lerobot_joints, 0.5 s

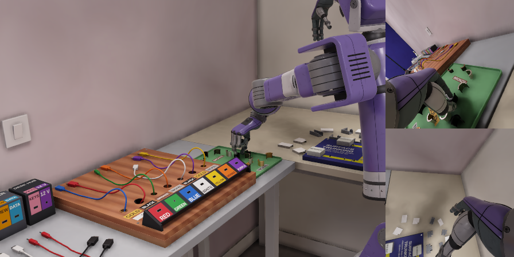R joints 134 26 -88 16 -98 107 -172, 562 -368 437, -44 18 -88, 83 -29 -47, 96, tips 15 -12 123, 21 106 124, 4 106 125, -13 107 122. L joints 89 -4 -99 43 50 -104 135, 559 80 30, 2 14 -99, -10 -99 -14, 5, tips 15 -33 124, 16 -61 126, 6 -44 74, -10 -40 66. Torso joints 488. Base. Camera -763 1141 645, 80 -52 -29, -55 -83 -5
{"right_j1.pos": 133.9, "right_j2.pos": 26.4, "right_j3.pos": -87.5, "right_j4.pos": 15.8, "right_j5.pos": -97.6, "right_j6.pos": 107.0, "right_j7.pos": -171.6, "right_grip.pos": 100, "right_thumb_x.pos": 15.0, "right_thumb_y.pos": -12.1, "right_thumb_z.pos": 123.0, "right_index_x.pos": 21.1, "right_index_y.pos": 105.7, "right_index_z.pos": 124.2, "right_middle_x.pos": 4.0, "right_middle_y.pos": 106.3, "right_middle_z.pos": 125.3, "right_ring_x.pos": -12.5, "right_ring_y.pos": 106.7, "right_ring_z.pos": 121.6, "left_j1.pos": 89.2, "left_j2.pos": -4.4, "left_j3.pos": -98.5, "left_j4.pos": 42.6, "left_j5.pos": 50.0, "left_j6.pos": -103.9, "left_j7.pos": 135.5, "left_grip.pos": 5, "left_thumb_x.pos": 15.2, "left_thumb_y.pos": -32.5, "left_thumb_z.pos": 124.4, "left_index_x.pos": 15.7, "left_index_y.pos": -60.7, "left_index_z.pos": 125.6, "left_middle_x.pos": 6.5, "left_middle_y.pos": -43.9, "left_middle_z.pos": 73.9, "left_ring_x.pos": -10.3, "left_ring_y.pos": -40.2, "left_ring_z.pos": 66.3, "t1.pos": 488.4, "forward.pos": 0.0, "left.pos": 0.0, "turn_left.pos": 0.0}

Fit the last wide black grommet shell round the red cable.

{"right_j1.pos": 133.9, "right_j2.pos": 26.4, "right_j3.pos": -87.5, "right_j4.pos": 15.8, "right_j5.pos": -97.6, "right_j6.pos": 107.0, "right_j7.pos": -171.6, "right_grip.pos": 100, "right_thumb_x.pos": 14.9, "right_thumb_y.pos": -12.0, "right_thumb_z.pos": 123.1, "right_index_x.pos": 21.1, "right_index_y.pos": 105.6, "right_index_z.pos": 124.3, "right_middle_x.pos": 3.9, "right_middle_y.pos": 106.3, "right_middle_z.pos": 125.3, "right_ring_x.pos": -12.6, "right_ring_y.pos": 106.7, "right_ring_z.pos": 121.6, "left_j1.pos": 88.8, "left_j2.pos": -4.7, "left_j3.pos": -98.6, "left_j4.pos": 41.8, "left_j5.pos": 49.8, "left_j6.pos": -103.4, "left_j7.pos": 135.3, "left_grip.pos": 0, "left_thumb_x.pos": 15.2, "left_thumb_y.pos": -37.5, "left_thumb_z.pos": 124.4, "left_index_x.pos": 16.7, "left_index_y.pos": -55.7, "left_index_z.pos": 125.6, "left_middle_x.pos": 6.5, "left_middle_y.pos": -43.8, "left_middle_z.pos": 73.9, "left_ring_x.pos": -10.3, "left_ring_y.pos": -40.0, "left_ring_z.pos": 66.9, "t1.pos": 488.4, "forward.pos": -0.1, "left.pos": 0.1, "turn_left.pos": 0.0}
